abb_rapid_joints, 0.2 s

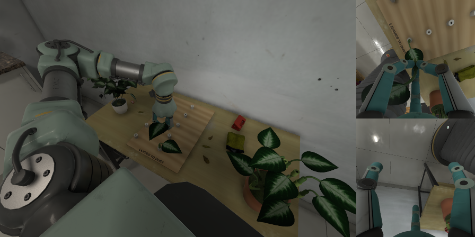R joints 83 98 -97 137 -128 96 110, 252 -430 201, 0 0 -100, 17 99 0, 142, tips 0 -82 147, 71 41 147, -71 41 147. L joints 104 71 -115 123 -123 95 41, 378 371 212, 0 4 -100, 95 30 1, 6, tips 0 10 146, 10 -6 146, -10 -6 147. Torso joints 397. Base. Head 40 46. Camera 85 52 703, 53 44 -72, 64 -77 0
T_ROB_R: MoveAbsJ [83.4,97.8,-96.9,136.7,-128.2,95.8,110.2], vmax, fine, tool0;
T_ROB_R: g_MoveTo 142.1;
T_ROB_R: Set_thumb [0.0,-81.8,146.7];
T_ROB_R: Set_index [70.7,40.8,146.7];
T_ROB_R: Set_middle [-70.7,40.8,146.7];
T_ROB_L: MoveAbsJ [103.5,70.9,-115.4,122.9,-123.2,94.6,41.0], vmax, fine, tool0;
T_ROB_L: g_MoveTo 6.0;
T_ROB_L: Set_thumb [0.0,10.5,146.2];
T_ROB_L: Set_index [9.7,-5.6,145.5];
T_ROB_L: Set_middle [-9.6,-5.8,146.6];
Set_torso [397.4];
Set_base [0.0,0.0,0.0];
Set_head [40.0,46.2];

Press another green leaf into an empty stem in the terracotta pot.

T_ROB_R: MoveAbsJ [83.3,97.8,-97.1,136.7,-128.3,95.5,110.3], vmax, fine, tool0;
T_ROB_L: MoveAbsJ [106.0,60.9,-112.6,124.2,-118.4,96.4,29.8], vmax, fine, tool0;
T_ROB_L: g_MoveTo 0.0;
T_ROB_L: Set_thumb [0.0,0.5,140.8];
T_ROB_L: Set_index [-2.0,1.2,138.0];
T_ROB_L: Set_middle [4.1,2.3,138.0];
